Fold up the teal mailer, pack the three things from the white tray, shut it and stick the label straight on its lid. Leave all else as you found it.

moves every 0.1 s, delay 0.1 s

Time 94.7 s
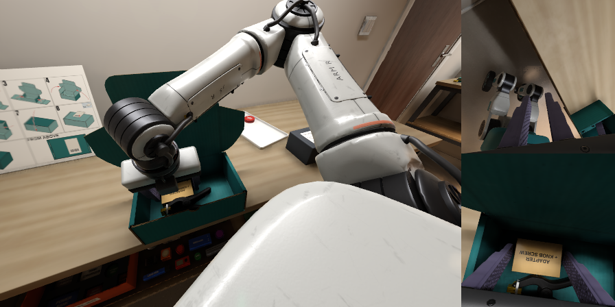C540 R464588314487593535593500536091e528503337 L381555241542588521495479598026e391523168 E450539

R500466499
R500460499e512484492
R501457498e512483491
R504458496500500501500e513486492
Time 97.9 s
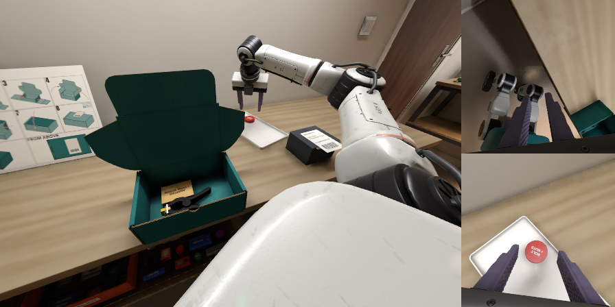C540 R523572419512587548597500475070e572529341 L381555241542589521495479598026e391523167 E450539

R501514506
R502526511
R502527511
R501521507
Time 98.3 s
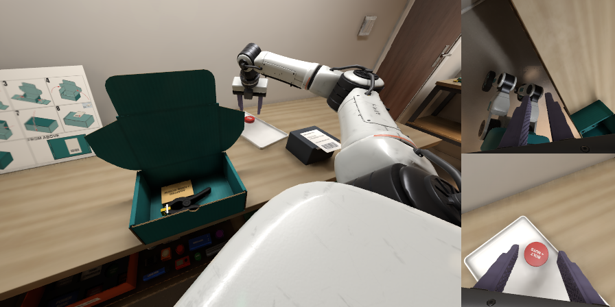C540 R524580422513587548597500475070e572531341 L381555241542589521495479598026e390523167 E450539

R501518504
R501516503
R500510502
hold
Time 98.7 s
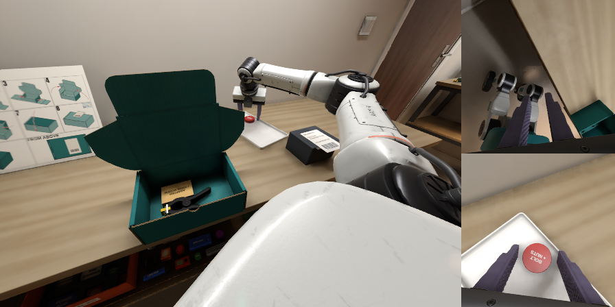C540 R524587424513586549597500475070e572532342 L381555241542588521495479598026e390523167 E450539

hold
R500503500499499501497
hold
hold
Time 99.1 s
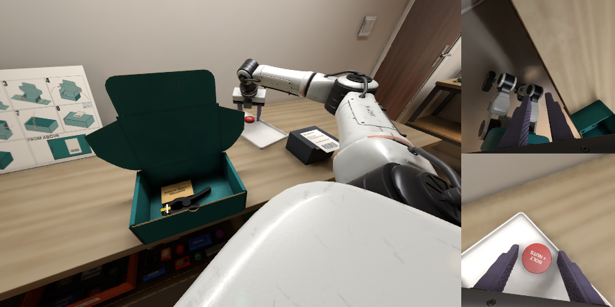C540 R524587424513586549597499475070e572532342 L381555241542588521495479598026e391523168 E450539

hold
R499503501500500501497
hold
R498503501500500501497
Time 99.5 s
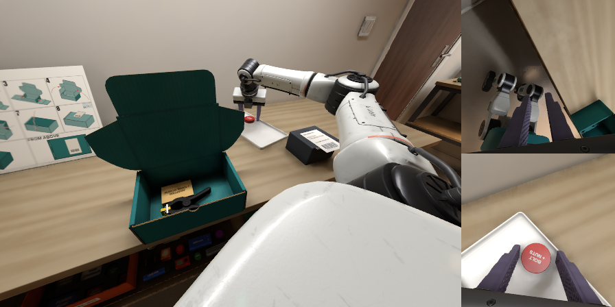C540 R524587424513586549597499475065e571532342 L381555241542588521495479598026e390523168 E450539

hold
R499502501500499501497
hold
R500501500500499501497
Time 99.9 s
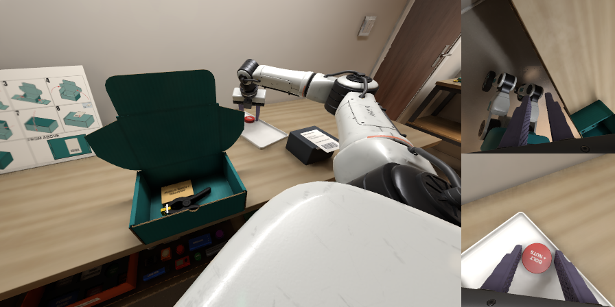C540 R524587424513586549597499475059e571532342 L381555241542588521495479598026e391523168 E450539

hold
R500500500500500500497
hold
R499501501499500500497
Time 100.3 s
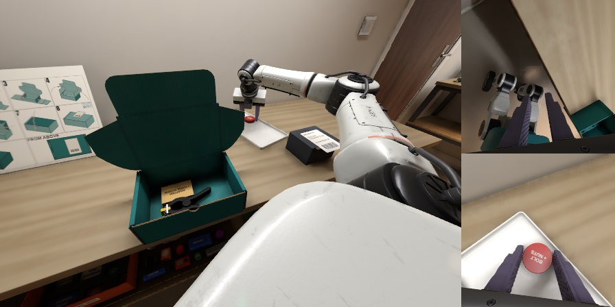C540 R524587424513586549597500475053e572533342 L381555241542588521495479598026e391523167 E450539

hold
R500500500500500500497
hold
R500499500
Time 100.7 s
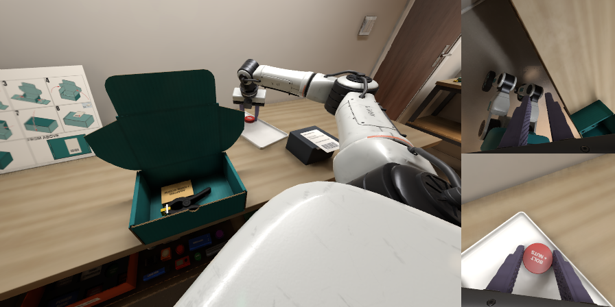C540 R524587424513587548597500475051e571532342 L381555241542588521495479598026e391523167 E450539

R500493500500500500497
R500486500
R500476500
R500470500
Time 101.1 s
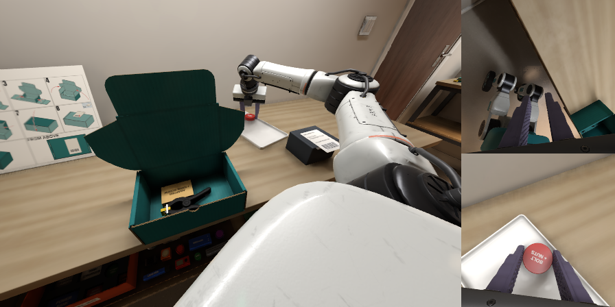C540 R524581424513587548597500475051e571531342 L381555241542588521495479598026e390523167 E450539

R499479500
hold
R500500500
hold
R500498498500499501500
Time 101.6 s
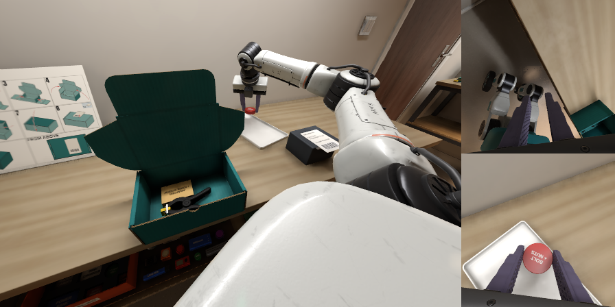C540 R524576424513587548597500475051e570530342 L381555241542588521495479598026e391523167 E450539

R496487490501496504500
R491474480501493507500
R488463470501490509500
R487458463501487509500
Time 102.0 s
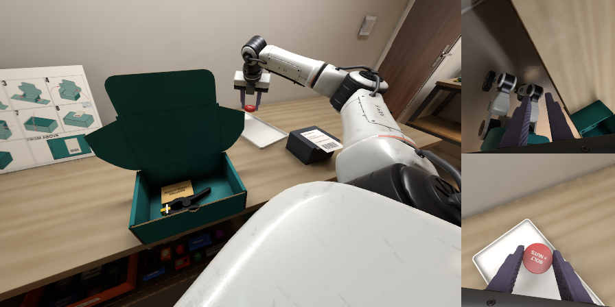C540 R522570420505587550598505481051e575531340 L381555241542588521495479598026e391523167 E450539

R487457459500487509500
R488459456499488508500
R489462454499489506500
R489464452499489504500
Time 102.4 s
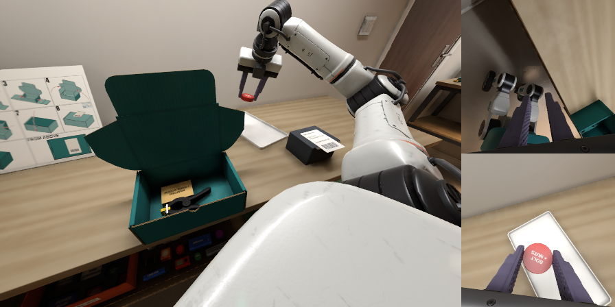C540 R516552402484585550598519500051e583532336 L381555241542588521495479598026e391523168 E450539

R490466449498489503500
R491468447498490502500
R491472446498492500500e497487500
R490476445498494499500e494483501
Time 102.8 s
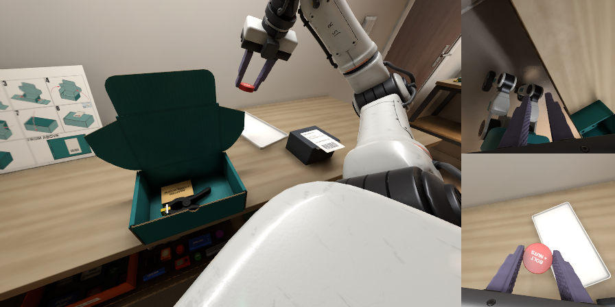C540 R512536380471584546596524515051e584531335 L381555241542588521495479598026e390523168 E450539

R491481445498495498500e491480501
R491486447498496496500e492475499
R489491446499498495500e492467495
R486495442499500494500e489461493
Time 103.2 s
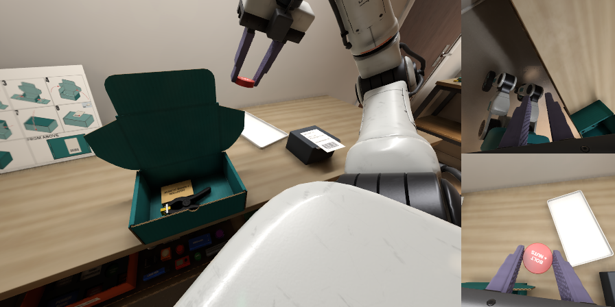C540 R508527353471586542595521523051e581518334 L381555241542589521495479598026e390523168 E450539

R482503442500502494500e481459493
R477512444501504493500e472458494
R471522451501504493500e464458493
R465529458501505494500e456459491
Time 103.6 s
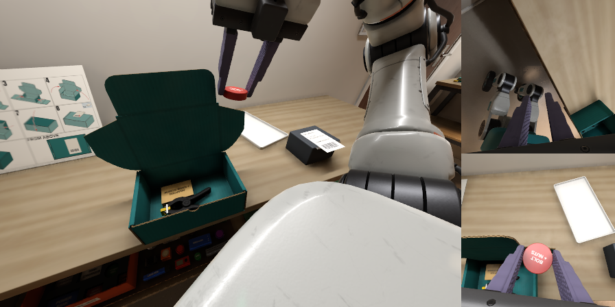C540 R499529329481587546598511519051e569500331 L381555241542589521495479598026e390523168 E450539

R461535467500505495500e449464491
R457538475500504496500e444473492
R455541484501503497500e441483493
R454542490501503497500e440492494
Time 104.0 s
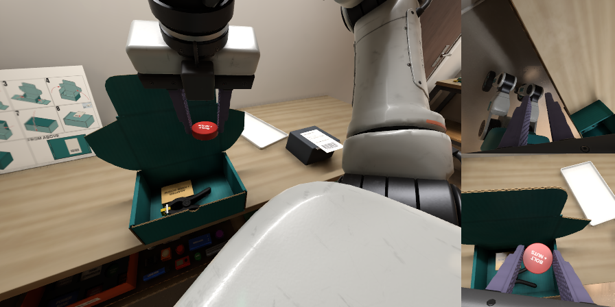C540 R485543317490587548599504513051e552489328 L381555241542589521495479598026e391523168 E450539

R457539495e447499495
R463534499500501499500
R476532501
R489533501
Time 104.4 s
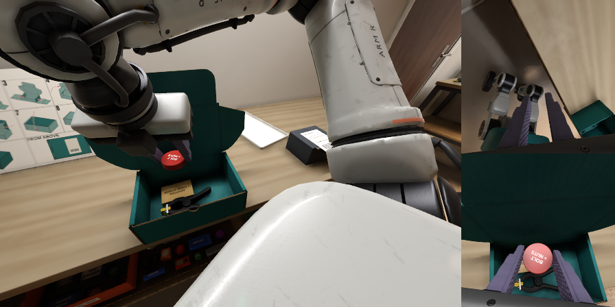C540 R466561314496586550600499509051e526488325 L381555241542589521495479598026e391523168 E450539

R497534500
R499534499
R500529499
R500522500
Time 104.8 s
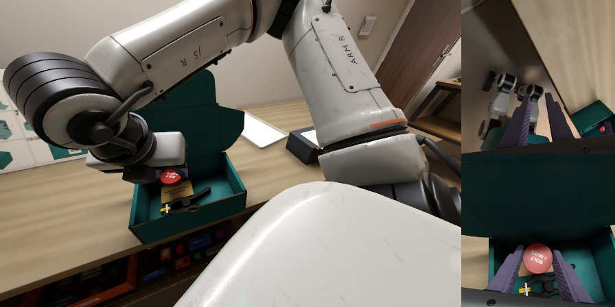C540 R464575314496586550600499510051e520493327 L381555241542589521495479598026e391523168 E450539

R500517500
R500514500500500500512
R500508500
R500503500
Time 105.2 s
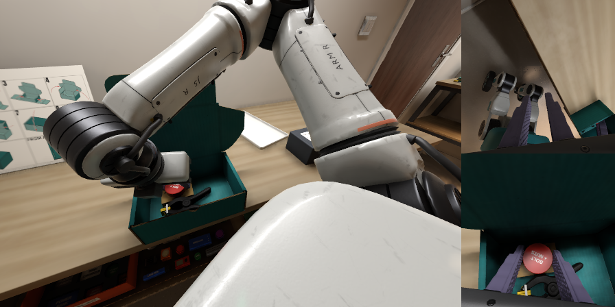C540 R464582314496586550600500510051e518495328 L381555241542588521495479598026e391523168 E450539

hold
hold
hold
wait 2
R500489500e506493497
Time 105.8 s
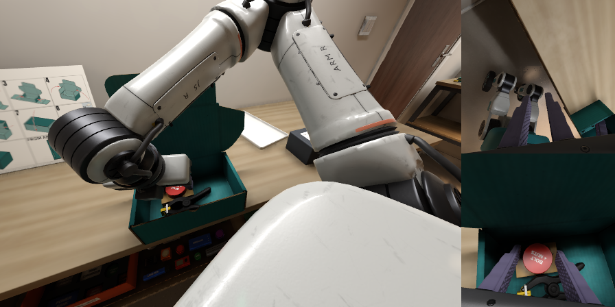C540 R464583314496586550600500510063e517495328 L381555241542588521495479598026e391523168 E450539

R500476500e512488496
R500466499e514487495
R500461498e515487494
R500458496e514486492
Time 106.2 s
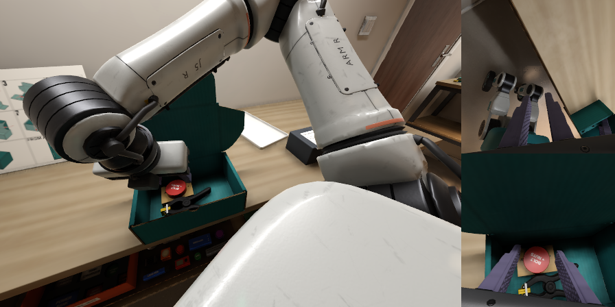C540 R464571314495586550600500510063e523490326 L381555241542588521495479598026e391523168 E450539

R500460495
R500475497
hold
R500500500
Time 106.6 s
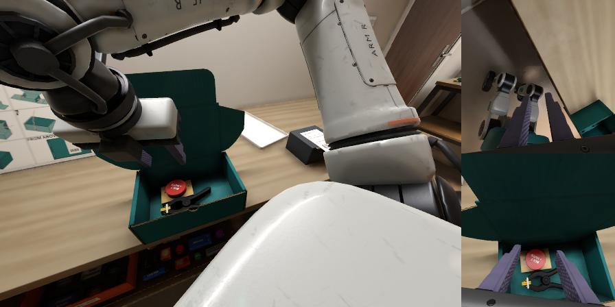C540 R464558313495587550600500510063e526486324 L381555241542588521495479598026e390523168 E450539

hold
R500500500500499500500
R499498499501492499500
R498495497502485498500
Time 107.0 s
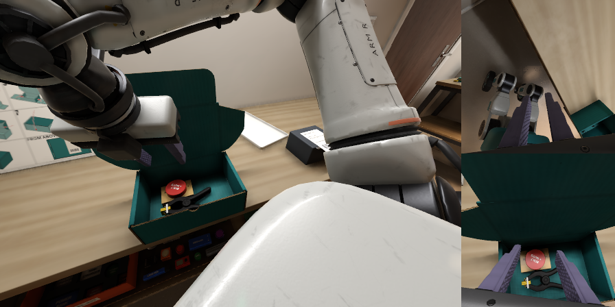C540 R464558313495586550599500510063e526486324 L381555241542588521495479598026e391523168 E450539

R497493496503481498500
R497493496503481498500
R498496497502488499500
hold
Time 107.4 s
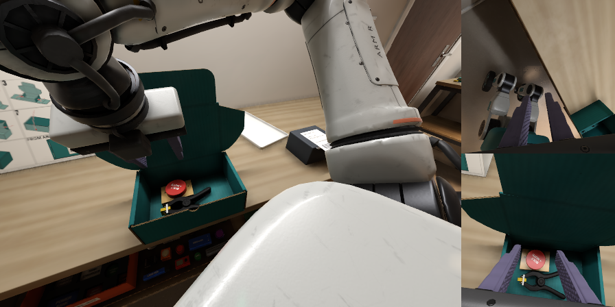C540 R463555311484585551593495538063e530487325 L381555241542588521495479598026e390523168 E450539

hold
hold
R500500500 B499500499
B491500489
B476501472
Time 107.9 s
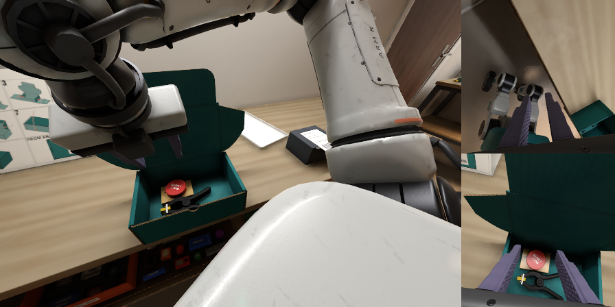C540 R463555311483584551592495539063e532487325 L381555241542588521495479598026e391523168 E450539

L502499500 B462501455
R503498499 L503498500 B454502446
L501499501 B453502445
R500500500 B459502453
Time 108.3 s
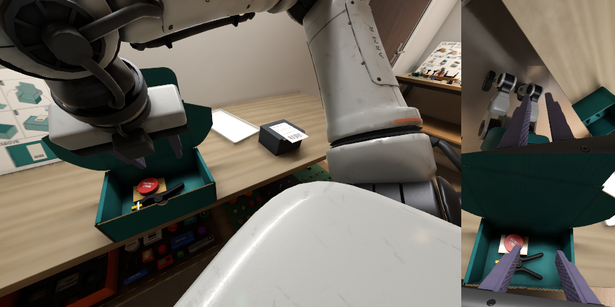C540 R463555311483584551592495538063e530487325 L381555241542588521495479598026e390523168 E450539

B472501468
B489501485
R497501500 L498502500 B500500488
B503500475
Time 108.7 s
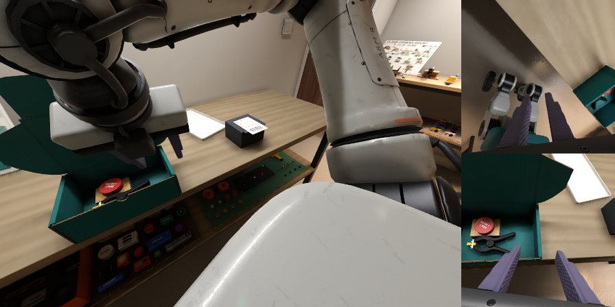C539 R463554311483584551592496539063e530487326 L381555241541589521496479598026e390523168 E450539

B501500457
R502500501 L501499501 B500500444
L500500501 B500500440
B500500443
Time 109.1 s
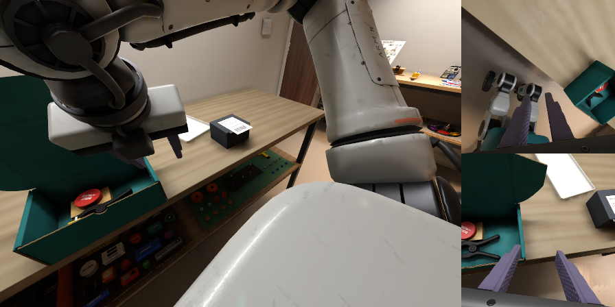C540 R463555311483584551592495538063e530487326 L381555241542588521495479598026e390523168 E450539

B499500454
B499500469
L500500499 B500500487
R499500499 L499500498
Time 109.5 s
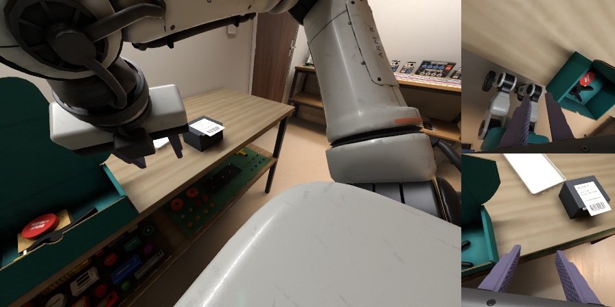C540 R463555311483584551592496539063e530487325 L381555241542589521496479598026e390523168 E450539

hold
hold
hold
hold
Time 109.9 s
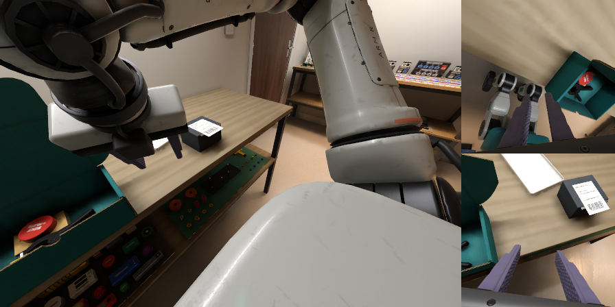C540 R463555311483584551592495538063e530487325 L381555241542588521495479598026e391523168 E450539

hold
E508500
E530497
E562494
E595490
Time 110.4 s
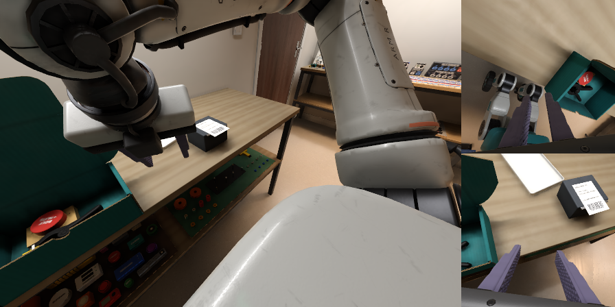C539 R469555313487584552595495532063e537487323 L382555249543588518502479598026e387523175 E454539

E620488
E633487
E631487
E614489
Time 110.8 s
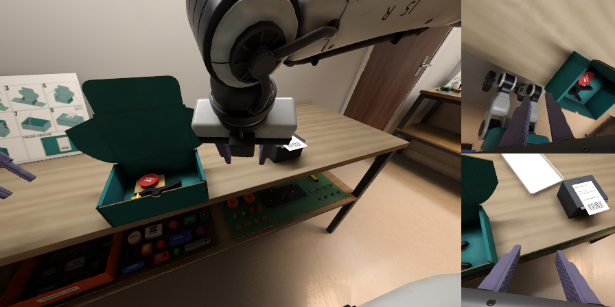C536 R522556316518584551597495474063e584488286 L414557310546588491556479580026e377524246 E487535

E584492
hold
hold
hold
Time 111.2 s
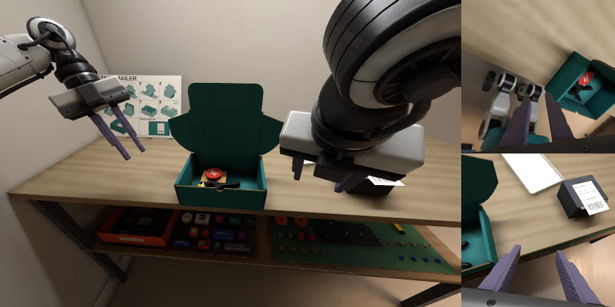C534 R546557306531584544586495449063e598489261 L441557330542588479576479562026e388525279 E503534

hold
hold
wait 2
R499495510499495499500 L503497499493491500500
R498488520497490499497 L507494498486481501500
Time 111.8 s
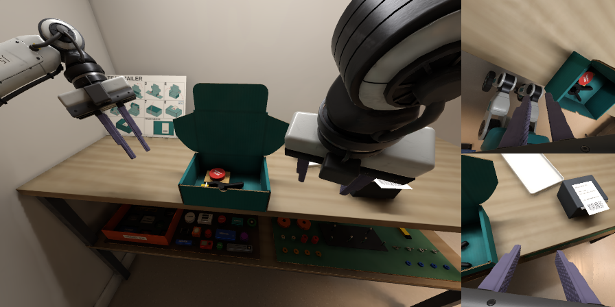C534 R547557306531584544586495448063e598489259 L442557331542588478576480562026e388525281 E504534

R498484526495486498500 L509492498480474502500
R497481529495483497500 L510490498476470502500
R497480529496482497497 L510489499474469503500
R497481527496481498500 L510489500474469504503
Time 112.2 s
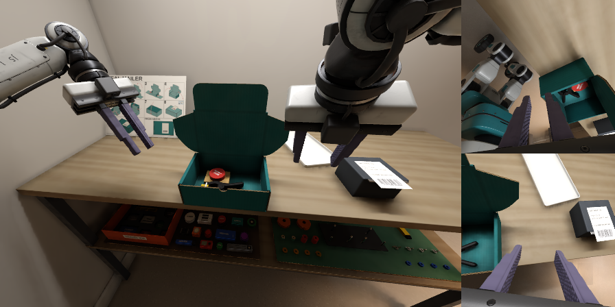C534 R545549318524587543595489469057e599492261 L446553330550581469544507590026e391524283 E504534

R497482525495480498497 L510488501474469505500
R497482524495480498500 L510488503473469505505
R498484522495480498497 L509488504472470505500e506494503
R498485520495479498500 L508488505472470506500
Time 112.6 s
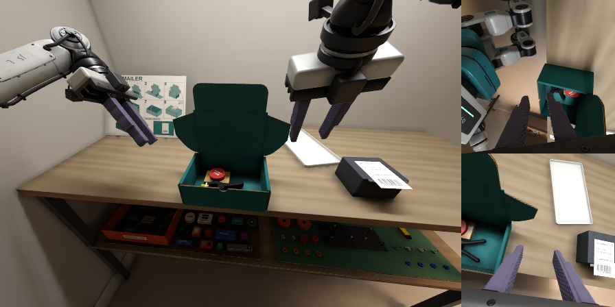C534 R544541329514590542599485500051e599494264 L450548331560571464498546589031e394523285 E504534

R498486519496479498497 L508487506472471507500
R498488518496479498500 L508487507471472507500
R499490517495478498497 L507487507470472507500
R499492516495478499500 L507487508470473507504
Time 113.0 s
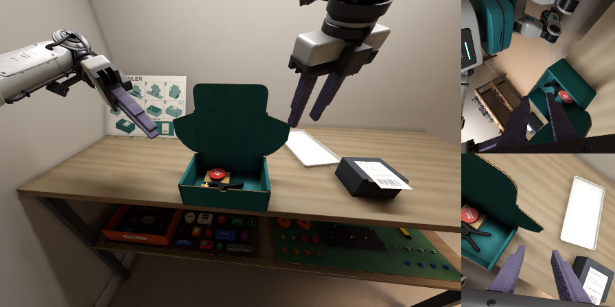C534 R544535338502593536592483536045e597497269 L454542334571561464456578544031e397521287 E504534

R498493514495478499497 L507487509469473506500
R499495513495478499500 L507486511469473506500
R499497512495477500497 L507486512469474506500
R499498511495477501500 L507485514468475506500
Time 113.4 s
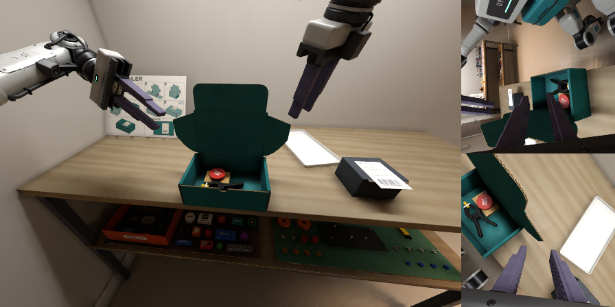C534 R543533343493596529577487563039e594499272 L457536338579552467442581492035e399521288 E504534

R500501510495477501497 L507485515468475505500
R499502510495477501500 L507484516468475505500
R498504508495477501500 L508484517467475504500
R498505507496477502500 L510484518466476503500
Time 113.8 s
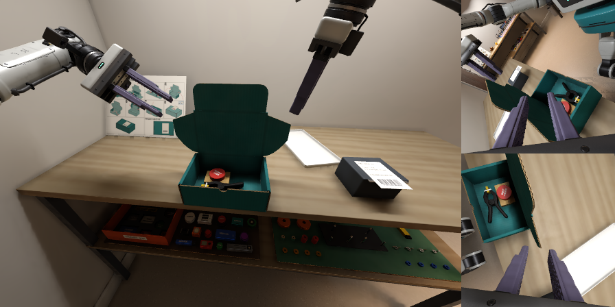C534 R543533347483597516550494586036e587502278 L460529345586544475451558435035e402519289 E504534

R499506506496478503500 L512483520466477502500
R499508505496479503500 L515483522466478501500
R499507504497482503500 L517485521470480501500
R499506503498486502500 L518488518475484500500
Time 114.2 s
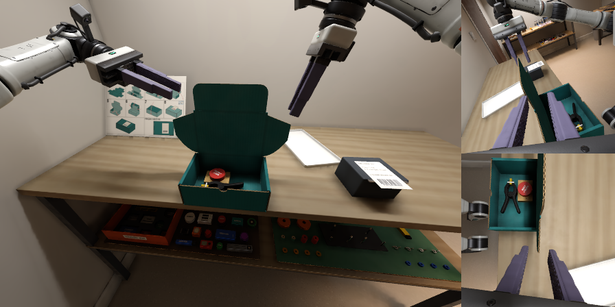C534 R542536350475597501517503599036e574506284 L467521355592536487482509402035e408517292 E504534

R500503501500492501500 L512493510486491499500
L505498504495497500500
L500500501
hold
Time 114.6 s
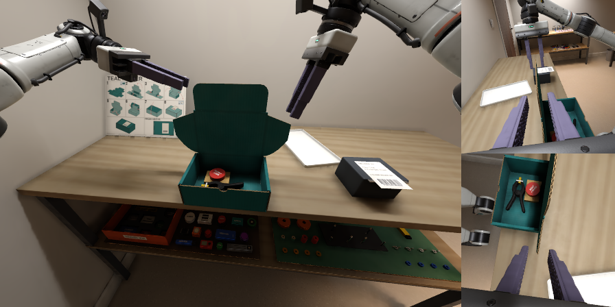C534 R542537350474596499509503599036e572507285 L470519358593534490490496401035e410517293 E504534

hold
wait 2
R499500500
hold
hold
